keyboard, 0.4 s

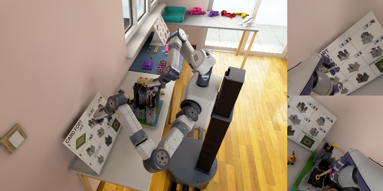R 37 805 935, -6 100 2, -93 -6 36, 0, tips 15 41 124, 16 53 125, 6 44 64, -10 42 57, -22 41 52. L -231 788 687, 0 100 0, 96 0 -26, 27, tips 15 -26 124, 24 -68 125, 7 -68 125, -10 -40 66, -22 -39 59. Base. Camera 1060, -1 65 76, 100 2 0

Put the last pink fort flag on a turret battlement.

R> a1 f10 w1
